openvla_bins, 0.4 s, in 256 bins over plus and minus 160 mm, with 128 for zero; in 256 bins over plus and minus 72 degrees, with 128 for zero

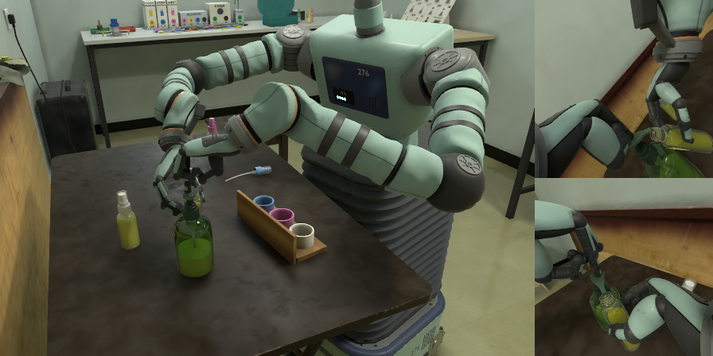R -139 46 795, 60 80 -7, -73 51 -47, 25, tips 11 19 104, 18 56 106, 3 57 106. L -130 17 726, -33 87 37, 93 23 30, 0, tips 18 -37 68, 14 -40 105, 5 -37 63. Base. Camera 1235, -1 -90 -44

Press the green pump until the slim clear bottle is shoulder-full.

129 128 129 128 128 128 33 128 128 128 128 128 128 128 128 128 130 111 122 128 128 128 0 128 128 128 128 128 128 128 128 128 128 128 128
